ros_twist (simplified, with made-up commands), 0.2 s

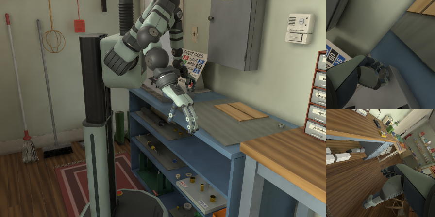R 342 -538 248, 0 0 -100, 77 -64 0, 81, tips 13 -10 103, 18 89 104, 3 90 105, -11 90 102. L 344 489 67, -1 0 -100, -75 -67 1, 20, tips 13 -25 104, 20 -58 105, 5 -57 105, -8 -34 50. Base. Camera 372 -1307 566, -11 94 -33, 99 12 1

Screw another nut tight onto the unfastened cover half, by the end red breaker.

right_twist: {linear: {x: 0.000, y: 0.000, z: 0.000}, angular: {x: 0.00, y: 0.00, z: 0.00}}
right_gripper: {position: 0.081}
right_thumb: {thumb_x: 0.000, thumb_y: 0.000, thumb_z: 0.000}
right_index: {index_x: 0.000, index_y: 0.000, index_z: 0.000}
right_middle: {middle_x: 0.000, middle_y: 0.000, middle_z: 0.000}
right_ring: {ring_x: 0.000, ring_y: 0.000, ring_z: 0.000}
left_twist: {linear: {x: 0.004, y: 0.002, z: 0.002}, angular: {x: -0.01, y: -0.03, z: -1.51}}
left_gripper: {position: 0.006}
left_thumb: {thumb_x: 0.000, thumb_y: 0.000, thumb_z: 0.000}
left_index: {index_x: 0.000, index_y: 0.000, index_z: 0.000}
left_middle: {middle_x: 0.000, middle_y: 0.000, middle_z: 0.000}
left_ring: {ring_x: 0.000, ring_y: 0.000, ring_z: -0.006}
cmd_vel: {linear: {x: 0.000, y: 0.000}, angular: {z: 0.00}}
